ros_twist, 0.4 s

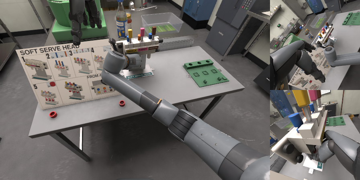R 704 25 129, 72 23 -66, 24 -97 -8, 11, tips 14 27 123, 25 65 125, 6 45 63, -14 43 56. L 485 135 391, -4 6 -100, -98 19 6, 96, tips 17 13 122, 29 -106 123, 6 -107 125, -18 -107 121. Base. Head 0 50. Camera 129 0 553, 65 0 -76, 0 -100 0

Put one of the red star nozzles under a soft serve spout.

right_twist: {linear: {x: -0.001, y: 0.000, z: 0.002}, angular: {x: 0.00, y: 0.00, z: 0.00}}
right_gripper: {position: 0.000}
right_thumb: {thumb_x: 0.004, thumb_y: 0.010, thumb_z: -0.006}
right_index: {index_x: 0.000, index_y: -0.009, index_z: -0.004}
right_middle: {middle_x: 0.000, middle_y: 0.000, middle_z: 0.000}
right_ring: {ring_x: 0.000, ring_y: 0.000, ring_z: 0.000}
left_twist: {linear: {x: 0.000, y: 0.000, z: 0.000}, angular: {x: 0.00, y: 0.00, z: 0.00}}
left_gripper: {position: 0.096}
left_thumb: {thumb_x: 0.000, thumb_y: 0.000, thumb_z: 0.000}
left_index: {index_x: 0.000, index_y: 0.000, index_z: 0.000}
left_middle: {middle_x: 0.000, middle_y: 0.000, middle_z: 0.000}
left_ring: {ring_x: 0.000, ring_y: 0.000, ring_z: 0.000}
cmd_vel: {linear: {x: 0.000, y: 0.000}, angular: {z: 0.000}}
head: {pan: 0.00, tilt: 0.00}
